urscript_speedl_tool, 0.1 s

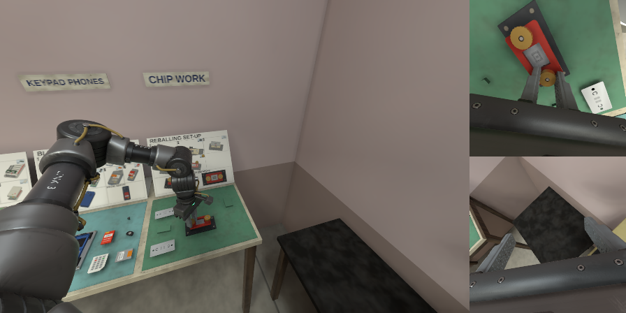R 555 317 131, 6 66 75, 96 16 -22, 110. L -173 566 459, 0 100 1, -41 1 -91, 23. Base. Camera 610, 0 50 87, 100 0 0

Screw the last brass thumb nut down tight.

speedl(in_tool([0.000, 0.000, 0.000, 0.00, 0.00, 0.00]), a=5) # right
rq_move(0) # right
speedl(in_tool([-0.003, 0.001, 0.000, 0.00, -0.01, -0.98]), a=5) # left
rq_move(178) # left
set_base([0.000, 0.000, 0.00])
